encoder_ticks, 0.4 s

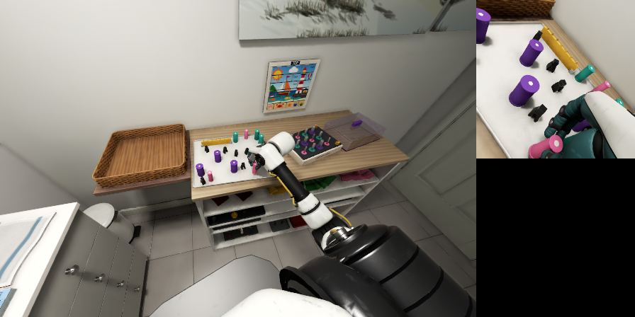R joints 7 31 113 29 -79 10, 470 -351 70, 0 0 -100, 100 4 0, 14, tips 16 31 124, 24 60 125, 6 61 126, -10 40 63, -21 40 57. Torso joints 397. Base. Head -29 46. Camera 67 -43 640, 60 -33 -73, -48 -88 0
2128,2405,3331,2372,1149,2156,14,16,31,124,24,60,125,6,61,126,-10,40,63,-21,40,57,397,0,0,2048,1723,2569

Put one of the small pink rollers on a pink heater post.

2129,2659,3320,2693,1227,2067,0,16,41,121,23,55,124,6,55,123,-10,40,58,-21,40,54,398,0,0,2048,1723,2569
